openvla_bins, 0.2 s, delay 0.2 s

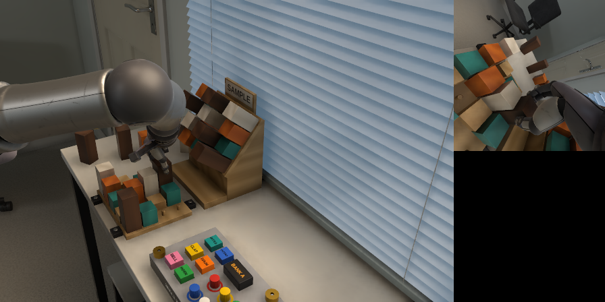R -158 36 1065, 17 78 60, -53 -44 73, 30, tips 12 17 104, 20 60 105, 5 60 105, -8 37 47. Base. Camera 1390, 0 -86 -51

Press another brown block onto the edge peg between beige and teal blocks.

128 129 129 128 128 128 47 126 115 135 129 135 131 128 134 131 128 128 128 128 128 128
